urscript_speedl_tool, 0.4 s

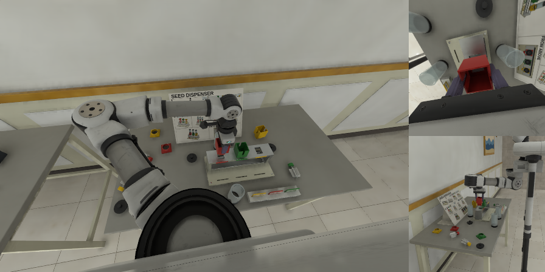R 81 514 344, 0 100 1, -16 -1 99, 53. Base. Head -8 52. Camera 708, 0 79 61, 100 0 0

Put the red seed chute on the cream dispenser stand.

speedl(in_tool([-0.005, -0.003, 0.028, 0.00, 0.01, 0.03]), a=5)
rq_move(155)
set_base([0.000, 0.000, 0.000])
set_head([0.00, 0.00])
